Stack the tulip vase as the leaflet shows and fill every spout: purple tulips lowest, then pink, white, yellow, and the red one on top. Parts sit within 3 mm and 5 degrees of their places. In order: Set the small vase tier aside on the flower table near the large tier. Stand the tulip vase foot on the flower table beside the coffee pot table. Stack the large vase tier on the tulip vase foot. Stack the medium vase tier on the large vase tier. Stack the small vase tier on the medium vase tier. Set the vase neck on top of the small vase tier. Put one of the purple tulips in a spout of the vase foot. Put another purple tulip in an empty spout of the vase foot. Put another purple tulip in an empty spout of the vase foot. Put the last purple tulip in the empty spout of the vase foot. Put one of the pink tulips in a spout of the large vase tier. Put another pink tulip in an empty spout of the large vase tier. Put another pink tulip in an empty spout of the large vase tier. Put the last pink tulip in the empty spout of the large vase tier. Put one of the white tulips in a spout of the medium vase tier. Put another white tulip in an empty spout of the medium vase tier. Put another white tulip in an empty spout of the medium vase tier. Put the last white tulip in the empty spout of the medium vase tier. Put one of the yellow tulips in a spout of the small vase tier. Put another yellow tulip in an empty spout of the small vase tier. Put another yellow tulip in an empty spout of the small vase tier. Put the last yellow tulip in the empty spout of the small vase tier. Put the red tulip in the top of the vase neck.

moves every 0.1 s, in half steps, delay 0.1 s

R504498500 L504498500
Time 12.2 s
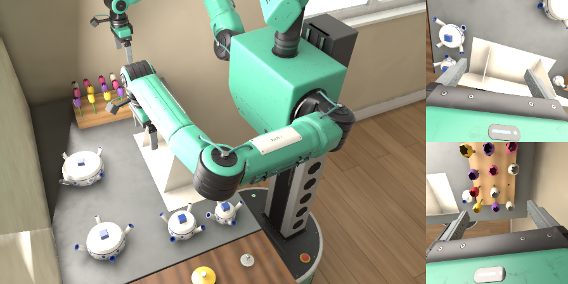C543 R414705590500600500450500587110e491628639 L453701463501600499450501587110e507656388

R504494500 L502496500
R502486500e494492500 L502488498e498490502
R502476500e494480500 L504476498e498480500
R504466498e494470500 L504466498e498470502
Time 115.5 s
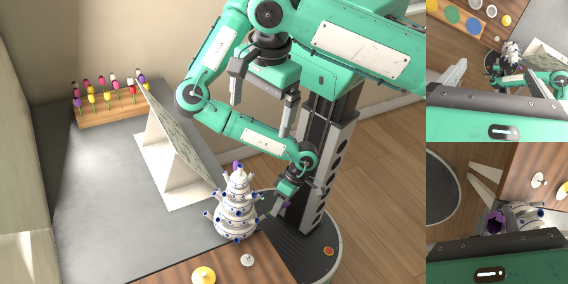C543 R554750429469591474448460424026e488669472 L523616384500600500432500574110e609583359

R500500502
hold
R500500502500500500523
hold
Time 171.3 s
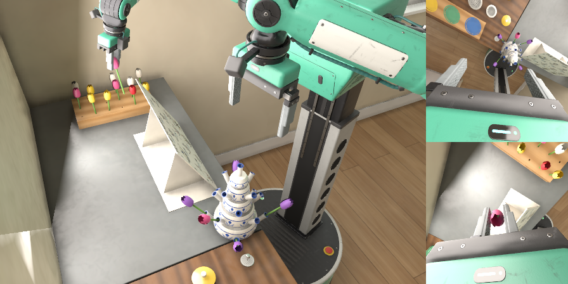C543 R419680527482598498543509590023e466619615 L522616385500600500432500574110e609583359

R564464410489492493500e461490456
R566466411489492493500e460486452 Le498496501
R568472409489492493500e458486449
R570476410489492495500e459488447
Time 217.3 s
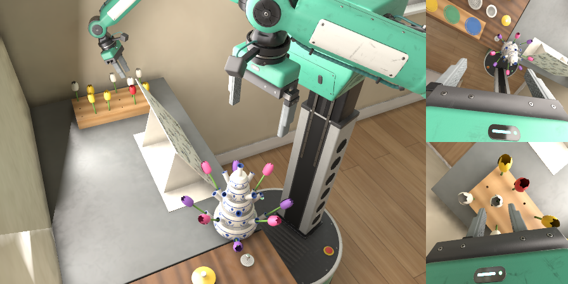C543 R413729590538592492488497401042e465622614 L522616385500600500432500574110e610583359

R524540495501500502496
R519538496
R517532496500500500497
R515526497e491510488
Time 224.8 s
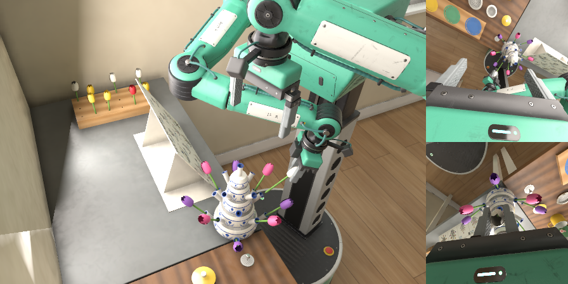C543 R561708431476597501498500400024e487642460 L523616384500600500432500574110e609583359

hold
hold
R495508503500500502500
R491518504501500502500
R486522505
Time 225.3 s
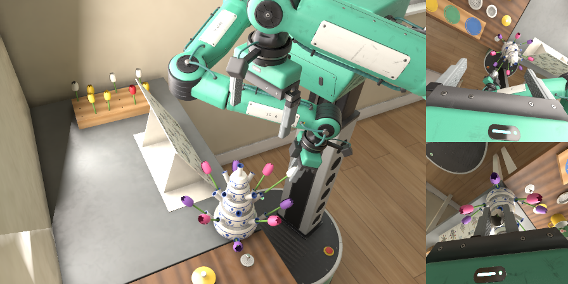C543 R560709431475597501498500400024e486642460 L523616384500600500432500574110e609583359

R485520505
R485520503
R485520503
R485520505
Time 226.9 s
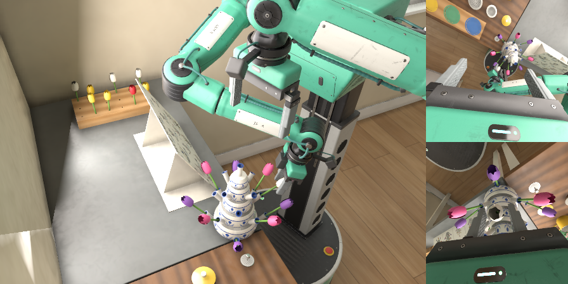C543 R552720431475597502498501400042e482646464 L523616384500600500432500574110e609583359

R505482503
R510464502
R512446503
R509436504500502502500
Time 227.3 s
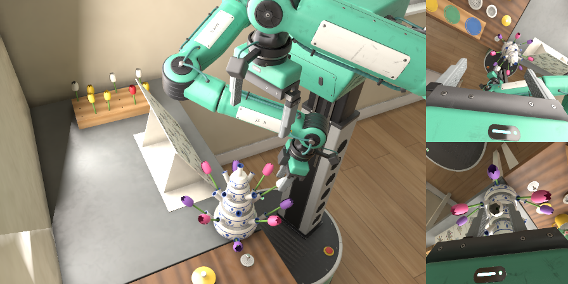C543 R554715431475597502498501400042e482644463 L523616384500600500432500574110e609583359

R486434515498510501500
R460438530496520501500
R431446539493530503500e435462542
R416456544491536504500e429434547
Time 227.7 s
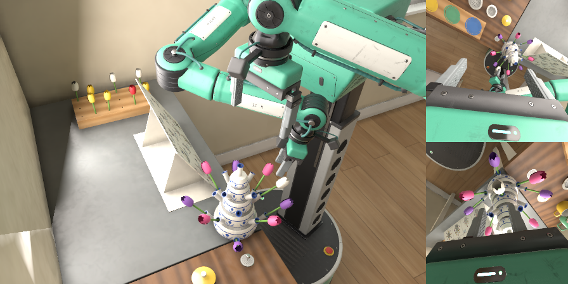C543 R549701435474597502488499401042e478638465 L523616384500600500432500574110e609583359

R410466545491538504500e425438558
R408472542493538503500e426464571
R408478540493538503500e428480580
R409482536491538504500
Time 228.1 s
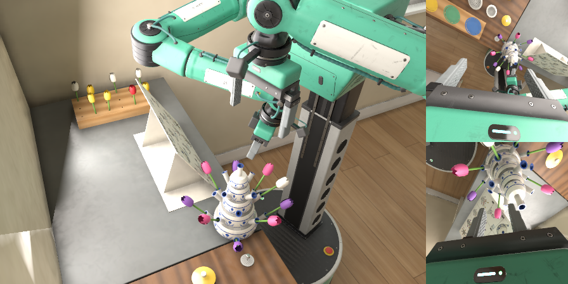C543 R529694443473596503461492408042e462627477 L523616384500600500432500574110e610583359

R412486535491538504500
R412488535491538504500
R414490535491536504500
R416492534491536504500
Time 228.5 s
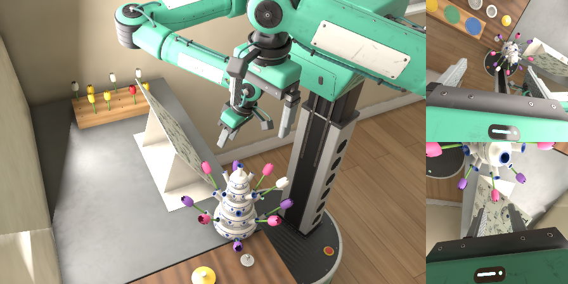C543 R510692450472596504437485424042e449625495 L523616384500600500432500574110e610583359

R417494532491538504500
R419494532490538506500
R420494535490538506500
R420496537491536504500
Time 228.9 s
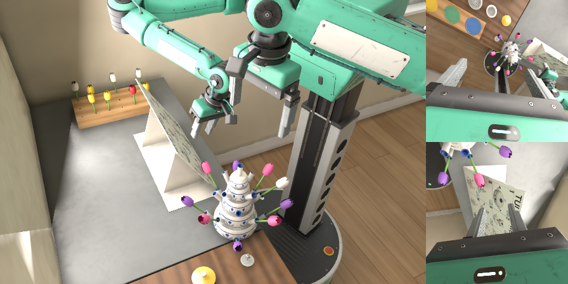C543 R492691457470595505419478445042e441624514 L523616385500600500432500574110e610583359

R422496537491536504500e482490586
R423496538490538506500
R425498538490538506500
R427500540488536506500
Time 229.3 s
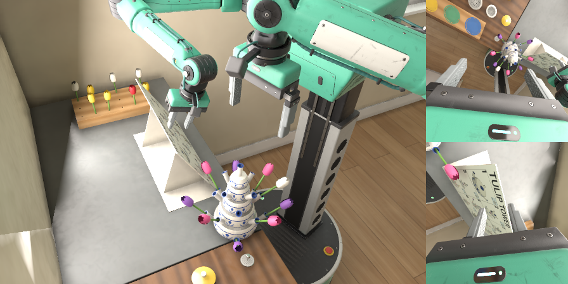C543 R475690464469595507408472471042e437622532 L523616385500600500432500574110e610583359

R426500542488536506500
R428500543488536506500
R432500544490536506500e504496573
R434500544490536506500e507496567
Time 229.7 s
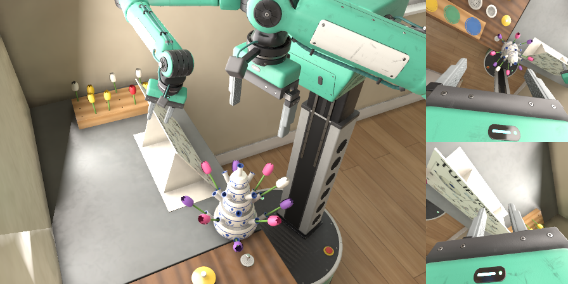C543 R459691473467594507405467499042e437623550 L523616385500600500432500574110e610583359

R436502545488536506500e511502566
R438506547488538506500e513514567
R439506550488538506500
R441508552488536506500
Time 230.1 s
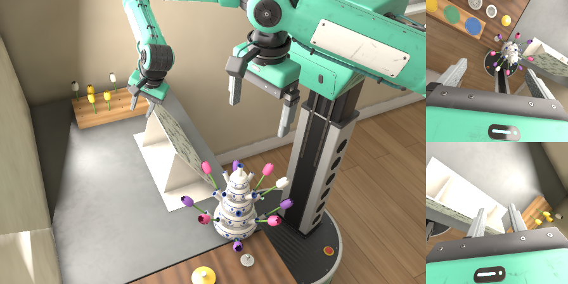C543 R444692483466594509410465528042e439623565 L523616385500600500432500574110e610582359

R441506550488536507500
R445510553488536507500
R447510553488536507500
R448512556488536506500
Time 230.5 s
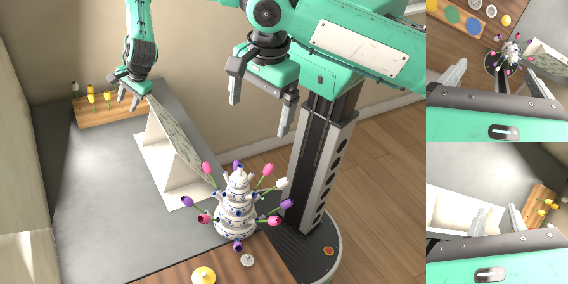C543 R431694494465593510423465553042e443625579 L522616385500600500432500574110e610583359

R448512556488536506500
R450512556488536507500
R451514559488536507500
R451514560486536507500e520492536
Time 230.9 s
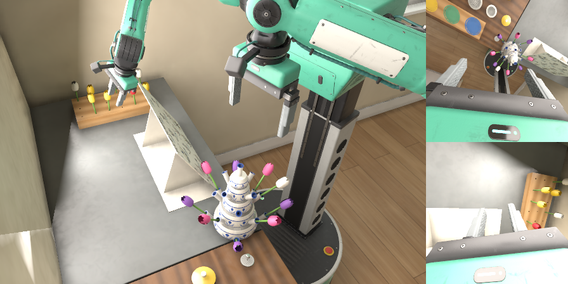C543 R420697506463592511442468575042e448625590 L522616385500600500432500574110e610583359

R449514562486536507500
R449514562488536507500
R452518565488536507500
R452518567486534507500
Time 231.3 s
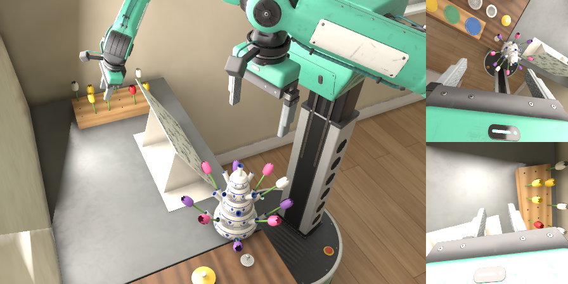C543 R408701519462592513466474590042e453624598 L522616385500600500432500574110e610583359

R449520570486534507500
R446520572488536507500
R446524574488536507500
R445526576486534507500
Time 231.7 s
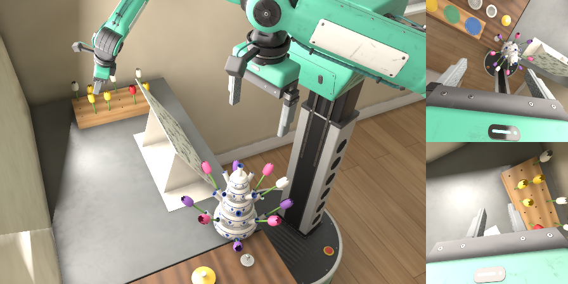C543 R396706535461591514492482598042e458623605 L522616385500600500432500574110e610583359

R444530581486534509500
R444532583486534509500
R444534583488534507500
R444536583488532507500
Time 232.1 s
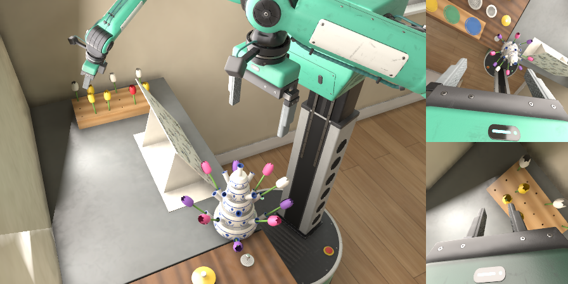C543 R384713552460590514518493598042e461623609 L522616385500600500432500574110e610583359

R446540582488528507500
R446540582490524506500
R452536575495516505500
R458530566
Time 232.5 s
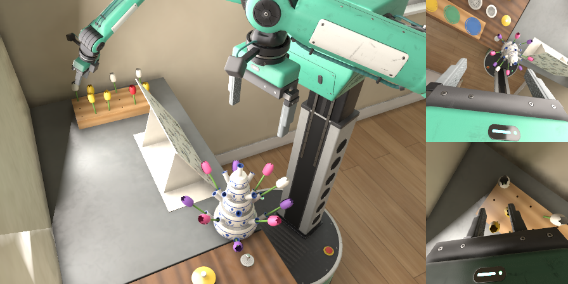C543 R371722570459590515537501593042e460625608 L522616385500600500432500574110e610583359

R470522549500502502500e484506482
R483514531
R492502515
hold
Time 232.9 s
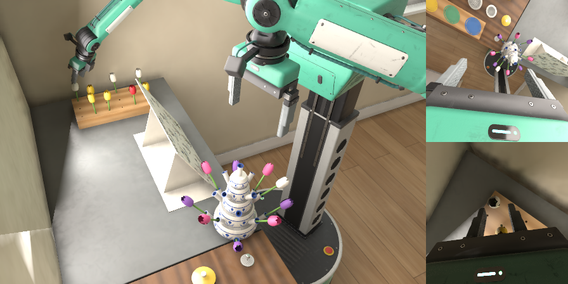C543 R365727579458590515539502592042e458626605 L522616385500600500432500574110e610583359

hold
hold
R502498499
hold
R499504498
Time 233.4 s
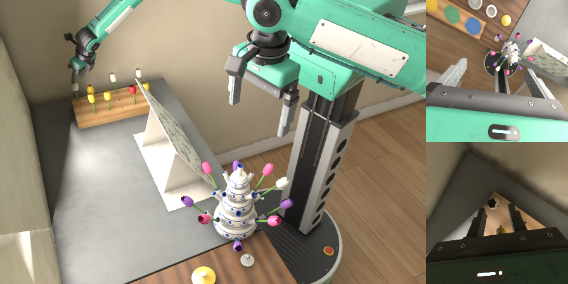C543 R365727579458590516538502592042e458626605 L522616385500600500432500574110e610583359

R491518494502500500500
R485530494502500500497
R480538499502500500500
R483538504502500500496
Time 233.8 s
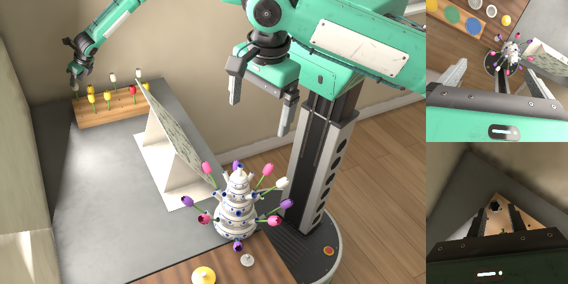C543 R362732578458589516539501592038e456628602 L522616385500600500432500574110e610583359

R486534505
R488528506500500500497
R491522504
R495514503500500502497
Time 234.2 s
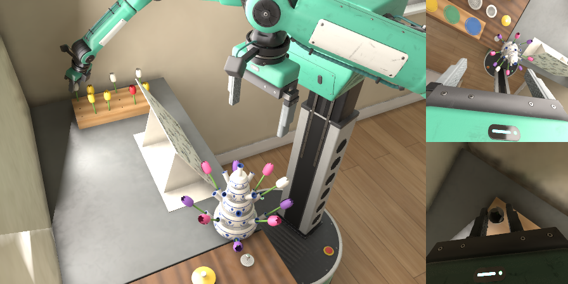C543 R358740579459590517538500592034e452634595 L522616385500600500432500574110e610583359

hold
R502498499500500500497
hold
hold
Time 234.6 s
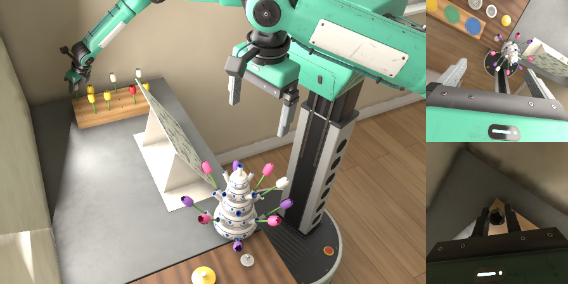C543 R358742579458589517538501592028e451635594 L522616385500600500432500574110e610583359

R502496500500500500497
R504494501
R504478501
R504458499
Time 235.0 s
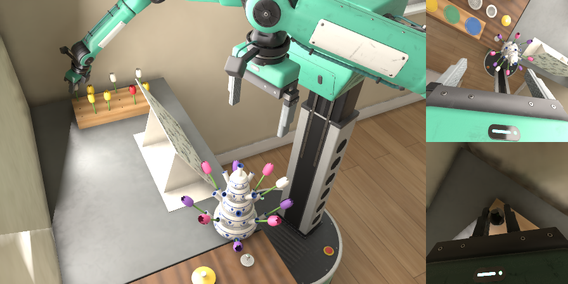C543 R358742579459590517538500592026e451635593 L522616385500600500432500574110e610583359

R507440497
R509430496
R517430473500500498497
R525438444501502496496
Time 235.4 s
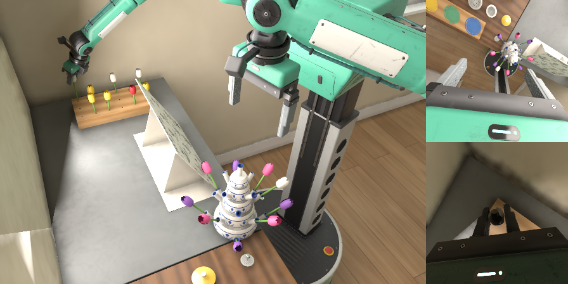C543 R359729579459589517538500592026e454630599 L522616385500600500432500574110e610583359

R537454420500504492509
R543470405500504490497
R548480398501504488500e480498471
R553484397499504487500e477498466
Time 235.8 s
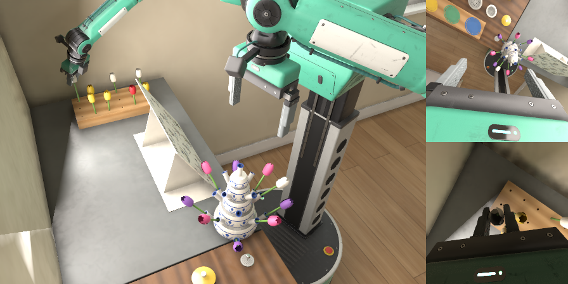C543 R366721561464592518541498591024e454627600 L522616385500600500432500574110e610583359

R556486400499506487496
R560488401501506486509
R560488403501506486500
R561488403499504485497
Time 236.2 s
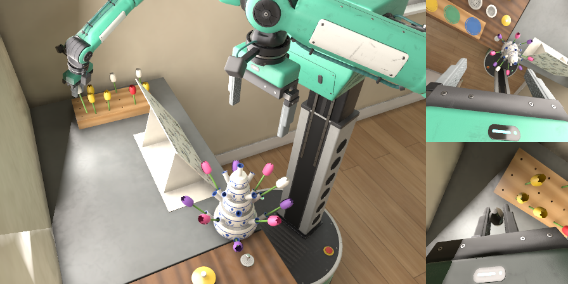C543 R378718540474595520544494590023e450627594 L522616385500600500432500574110e610583359

R561488403499506485509e475506449
R563490404501506486500e472502442
R563490404501506486500
R563490406501506486500
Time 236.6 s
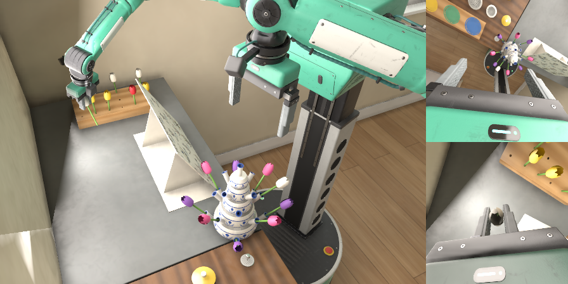C543 R391717519484597521547489588023e445628584 L522616385500600500432500574110e610583359

R565490404501506486500
R567494405501506486500
R565492406501506486500e482508428
R564492408501506486500e482506420
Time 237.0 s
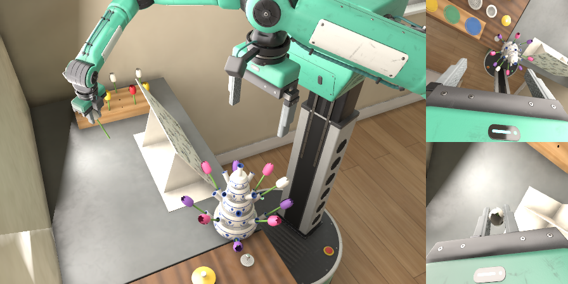C543 R404715499496597522549483585024e441631571 L522616385500600500432500574110e610583359

R567490407501506486500
R569492407501506486500
R568490409501506486500
R568490409501506486500e496512413
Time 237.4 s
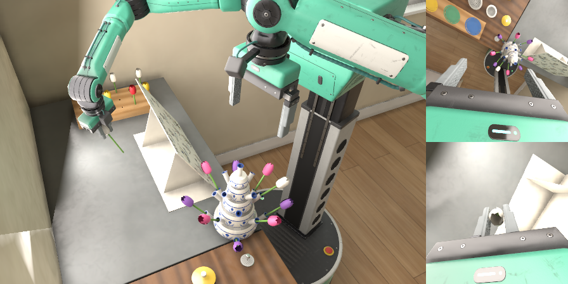C543 R418714479507597523551477583024e438633555 L522616385500600500432500574110e610583359

R568490409501506488500e500510414
R570490410501506488500e504514413
R573492414503506488500e508516414
R577492417503504488500e511514416
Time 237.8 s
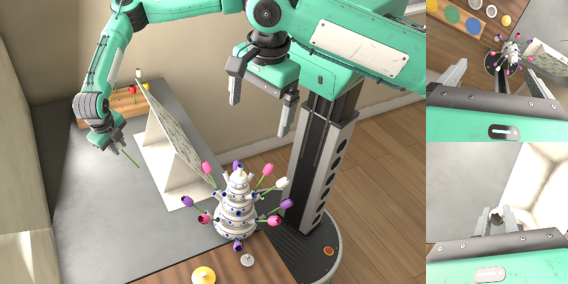C543 R433712459517595524552470580023e438635538 L523616385500600500432500574110e610583359

R582490421501504488500
R589488426501504488500
R593490437502506490500
R599490447502504492500
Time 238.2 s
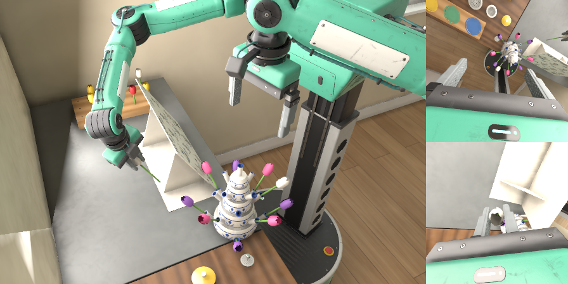C543 R451711443526593525552464578023e441639522 L523616385500600500432500574110e610583359

R604490459502504492500e516508448
R608490470500504492500
R600488484499502494500
R589490496
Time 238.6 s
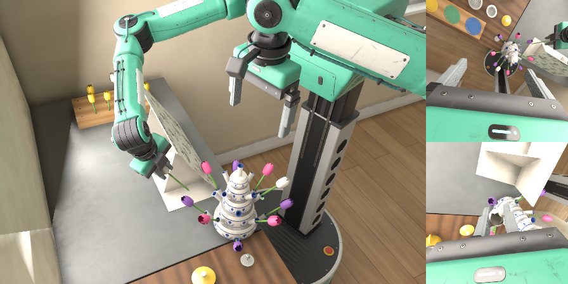C543 R473709434531592525552461576023e444641512 L523616384500600500432500574110e610583359

R567494503
R546496505
R523496505
R507498504
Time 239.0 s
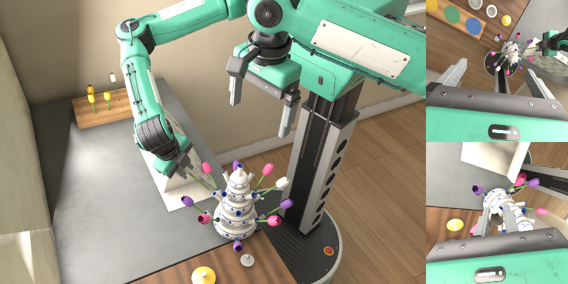C543 R485708434532591525552461576023e445642510 L523616385500600500432500574110e610583359

hold
hold
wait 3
R502498500
hold
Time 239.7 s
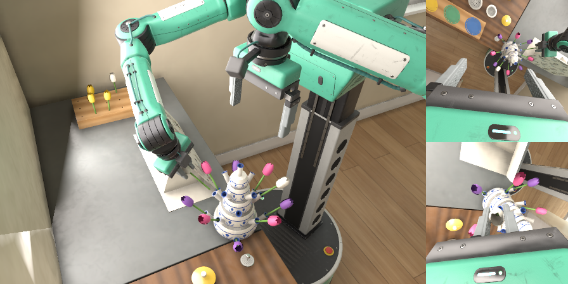C543 R486708434532591525552461576023e445643510 L523616385500600500432500574110e610583359

hold
hold
R507506504502500500500
R514516503
R518522504
